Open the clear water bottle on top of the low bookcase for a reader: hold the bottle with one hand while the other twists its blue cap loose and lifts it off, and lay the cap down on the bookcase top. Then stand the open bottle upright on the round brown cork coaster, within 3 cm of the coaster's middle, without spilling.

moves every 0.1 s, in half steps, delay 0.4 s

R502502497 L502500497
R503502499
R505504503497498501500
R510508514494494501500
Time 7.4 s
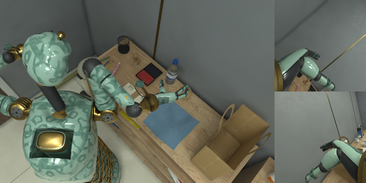C561 R539685364536534587593486467081t513490603i518589604m503590605e463667367 L399703431598484488488501401081t513510603i518411604m503411605e328709366

R514516526492490502500
R516524537487486501500
R519530547484482502500
R520538557483478503500e530508527
R520550564482474505500e535510534
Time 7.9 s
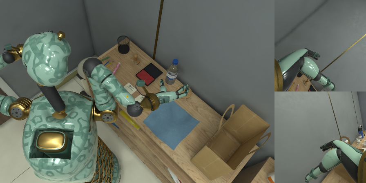C561 R540686365535536587594486469081t513490603i518589604m503590605e464667368 L399703431598484488488501401081t513510603i518411604m503411605e328710366

R517560572481472504500e539512531
R512570576482468505500e541516532
R505582578484466506500e547522534
R499594579488464507500e549526535
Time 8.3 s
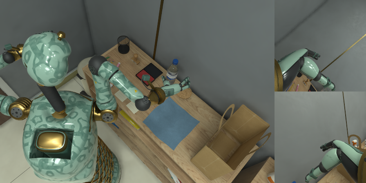C561 R543693376521547586598484484081t513490603i518589604m503590605e469668372 L399703431598484488488501401081t513510603i518411604m503411605e328710366

R491602578492464509500e551532535
R481606574495464511500e552538533
R472610570499466512500
R464610565507470512500
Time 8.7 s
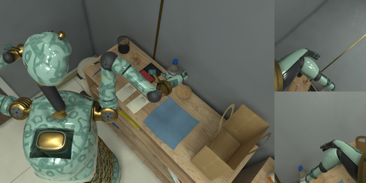C561 R545709394499559581599488510081t513490603i518589604m503590605e479671379 L400703432598484488488501401081t513510603i518411604m503411605e328710366

R455606559511474512500
R451598551515480513500
R448588545520488513500
R449578540521496512500e549558506
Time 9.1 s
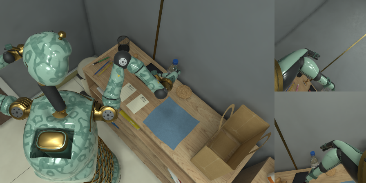C561 R540733411473561575593496537081t513490603i518589604m503590605e491679386 L400703432598484488488500401081t513510603i518411604m503411605e328710366

R452566535524504511500e546554500
R460554531524512511500e544556496
R470542526522518507500e539554492
R484532520520526506500e535554487
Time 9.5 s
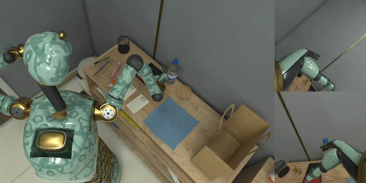C561 R529754423456548576587500550081t513490603i518589604m503590605e502692391 L400703432598484488488500401081t513510603i518411604m503411605e328710366

R496522517518532505500e534550482
R507514512514536505500e533544476
R518508505511538502500e530540474
R527504499506540502500e525536474
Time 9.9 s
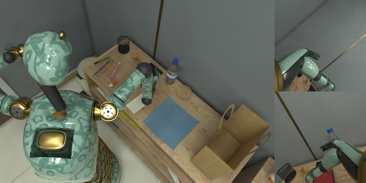C561 R520766432460531587591498542081t513490603i518589604m503590605e512704390 L400703432598484488488501401081t513510603i518411604m503411605e328710366

R533502494503542502500e523530472
R539500488501542503500e522528471
R543496483499540502500e520522475
R544494481496538502500e518516473
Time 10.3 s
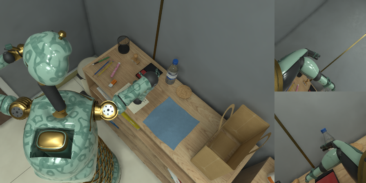C561 R522769435481520596598497520081t513490603i518589604m503590605e520714384 L400703432598484488488501401081t513510603i518411604m503411605e328710366

R543494479496534502500e513516473 Le501502506
R540494476496530502500e511512476
R536494476495528504500e508506481
R529494479495524504500e507508483
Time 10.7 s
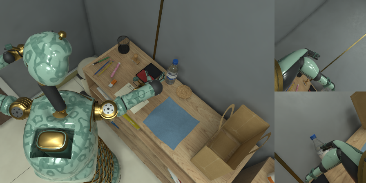C561 R532770433517518597599498483081t513490603i518589604m503590605e525720378 L400703432598484488488501401081t513510603i518411604m503411605e328710366

R525494481496518502500e505506486
R520496485497514501500e503504492
R513496487497510501500
R507496490499506502500
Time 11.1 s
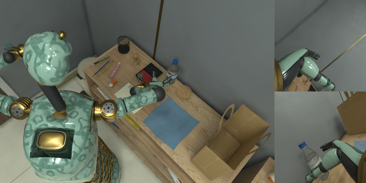C561 R542769428539523589592500460081t513490603i518589604m503590605e528723372 L400703431598484488488501401081t513510603i518411604m503411605e328710366

R501498496
hold
hold
hold
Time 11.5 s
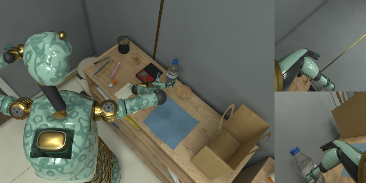C561 R547768425549526584587500450081t513490603i518589604m503590605e529724368 L400703432598484488488501401081t513510603i518411604m503411605e328710366

hold
R499498497
R498498496
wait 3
R504508508
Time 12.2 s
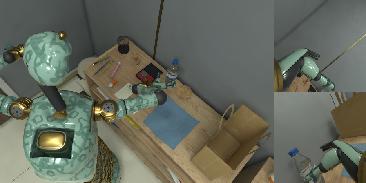C561 R548768425549526583586500449081t513490603i518589604m503590605e529723368 L400703432598484488488501401081t513510603i518411604m503411605e328710366

R512520518
R519530532
R526534544
R530530549
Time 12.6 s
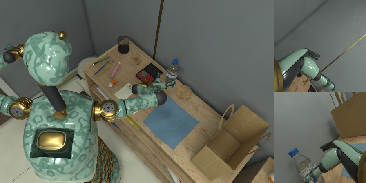C561 R548768425549526583586500449081t513490603i518589604m503590605e529723368 L400703432598484488488501401081t513510603i518411604m503411605e328710366

R530522549
R526516544
R522512539
R519510532
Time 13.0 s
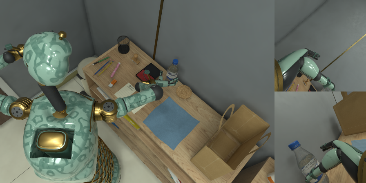C561 R552774432549526583586500449081t513490603i518589604m503590605e526726376 L400703432598484488488501401081t513510603i518411604m503411605e328710366

R515508525
R510504517
R508502513
hold
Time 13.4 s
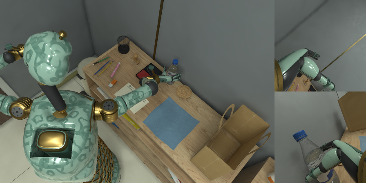C561 R558778443549526583586500449081t513490603i518589604m503590605e521729383 L400703432598484488488501401081t513510603i518411604m503411605e327711366

hold
hold
hold
hold
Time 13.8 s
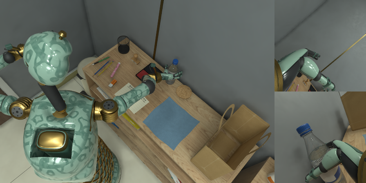C561 R561780448549526583586500449081t513490603i518589604m503590605e517732386 L400703432598484488488501401081t513510603i518411604m503411605e327711366

Rt500505501i500495501m500495500 L499500497503502502500t500492501i500508501m500508500
L504502498509506504500t500488501i500512501m500512500
Ri500494501m500495500 L508506498515510506500t500488501i500513501m500512500
Rt500506500i500495500m500495500 L511508498519512508500t500488500i500511500m500512500
Rt500506500i500495500m500495500 L512508496522512510500t500496500i500502500m500502500
Rt500505500i500496500m500495500 L514510497524514511500t501485500i500509500m500505500
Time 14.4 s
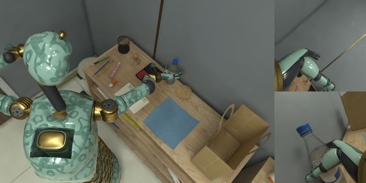C561 R561780448549526583586500449081t513491604i518588605m503589605e517732386 L400703432598485487487501401081t513509604i518413605m503412605e328710366

Rt500505500i500496500m500495500 L514510497525516510500t500498500i500500499m500501500
Rt500506500i500496500m500495500 L514510497525516510500t500487499i500508500m500506500
Rt500506500i500496500m500495500 L514510497524514511500t499503500i500499500m500502500
Rt500505500i500496500m500495500 L514508497524514511500
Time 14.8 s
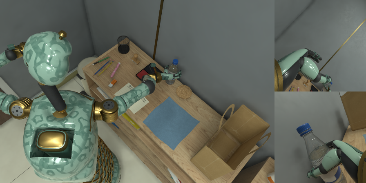C561 R561780448549526583586500449072t513497604i518581606m503583605e517732386 L402705432597492478480512403056t513495605i518427606m503426605e330708371

Rt500505500i500496500m500495500 L514508497525514510500
Rt499500500i500496500m500495500 L514510497525514510500
Rt500499500i500501500m500495500 L515510496524516511500
Rt500501500i501500500m499500500 L515510496524516511500
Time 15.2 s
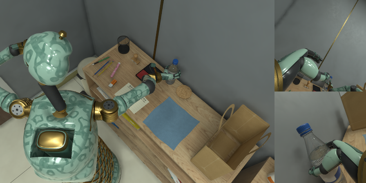C561 R561780448549526583586500449060t513504604i518576605m504577605e517732386 L406708431594505467467528410043t513486605i518432605m504429605e333706377

Rt501515499i500493499m500497499 L516508498525514510500
Rt502528496i500483498m500493499 L514508497525514510500
Rt502534492i499479497m500489498 L515510496524514511500
Rt502531493m500488498 L515510496524514511500
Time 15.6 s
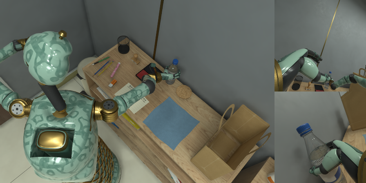C561 R562780448549526583586500449053t513505604i518572605m504571605e517732386 L410710431588522458452542423049t512491605i518430606m504429605e337705383

Rt502532491i499479496m500486497 L515508496525516510500
R498494496t502531492 L516508494525516510500
R498480496 L516508494524514511500
R493462496 L513510495524514511500
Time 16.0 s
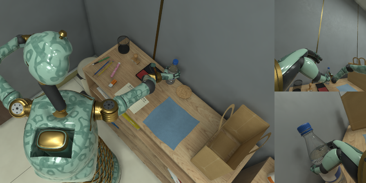C561 R561780448549526583586500449046t513511604i518569605m503570605e517732386 L413713431581535454442550436049t512491605i518430606m504429605e342703389

R467454492500490500500 L512508493525514510500
R436458488500480500500 L511508491525514510500
R415472486501474498500 L511510491525516510500
R406488485501470498500e509498487 L513510495524516511500
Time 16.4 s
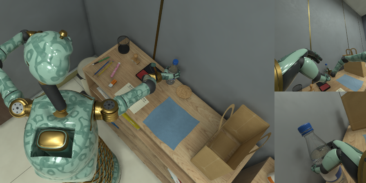C561 R562779448549526583586500449041t512513604i517566604m503568605e518731386 L417716431571553453429555456049t512491605i518430606m504429605e348702393

R402498487500466500500 L515510496524514511500
R401500489500466500500 L516510494525514510500
R402498487500468500500 L517510492525514510500
R402498487500466500500 L514510493525514510500
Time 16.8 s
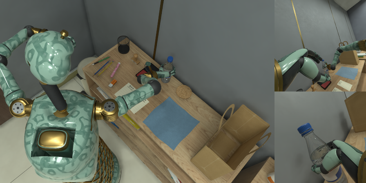C561 R552772447541526587591500458041t511513604i517566604m503568605e523724381 L420718431562565456422556472049t512491605i518430606m504429605e353700396

R401498489500466500500 L513510492525516510500
R400498488500466500500 L514510493524516511500
R400498488501466498500 L514510493524514511500
R401500489500466500500 L516510491525514510500
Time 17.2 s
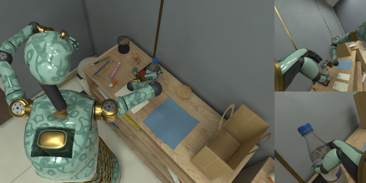C561 R528771444516526595599500483041t511513604i517566604m503568605e524724379 L424721431550579464415552495049t512491605i518430606m504429605e359698398

R401500489500466500500 L516512491525514510500
R400498488500466500500 L513512492525514510500
R400500488500466500500t505530492i500482498 L513512492524514511500
R400500488500466500500e463516530 L514510493524516511500
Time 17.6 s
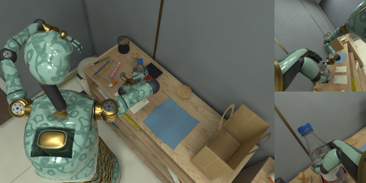C561 R509771442495526596600500505041t511513604i517566604m503568605e521725384 L427723430540587472411545512049t512491605i518430606m504429605e364696399

R400500488500466500500e464514529 L516510491525516510500
R401498489500466500500e462510527 L514512490525514510500
R401498489498466499500 L513512492525514510500
R401498489500468500500 L513510492525514510500
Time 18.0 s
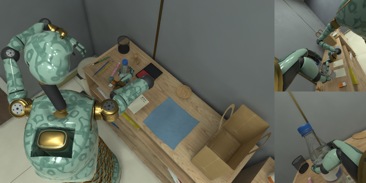C561 R484771440469526592595500532041t511513604i517566604m503568605e514727391 L431726430529595487411532531049t512491605i518430606m504429605e369693399

R406500489500470500500 L513510492520512509500
R415500491500470500500 L510510492519512508500
R429498491500474500500 L507508493515510506500
R442498492498480499500 L506506492511508505500
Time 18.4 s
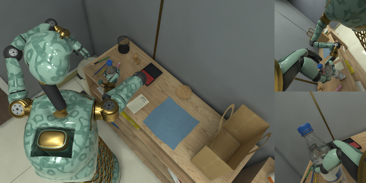C561 R462771437448526581584500554042t512513604i518567605m503568605e506730397 L434729430521598503413517547049t512491605i518430606m504429605e373690399

R457500493498486499500 L503504495509504504500
R470500494500490500500 L503502495506502502500
R485498494 L501502496504502501500
R495498497
